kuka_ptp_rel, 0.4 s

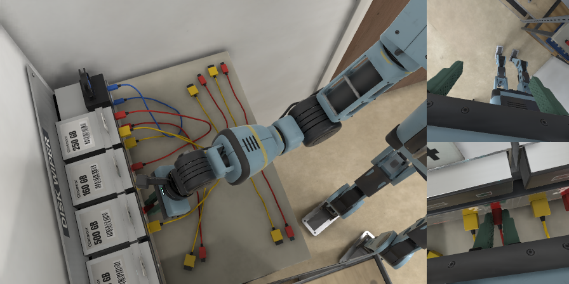R joints 33 8 12 80 -3 -72 9, 575 -423 45, 52 -22 -82, -38 -92 0, 15. L joints 111 50 -74 129 114 -104 83, 292 199 385, 0 0 -100, 0 -100 0, 110. Torso joints 519. Camera 598 -167 1030, -23 -27 -93, -75 66 0

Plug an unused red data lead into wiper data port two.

R: PTP_REL {A1 -0.32, A2 -0.04, A3 0.03, A4 0.49, A5 -0.06, A6 -0.06, A7 0.10}
R: GRIP(24.7)
L: PTP_REL {A1 0.03, A2 0.02, A3 0.03, A4 0.06, A5 0.04, A6 0.00, A7 0.04}
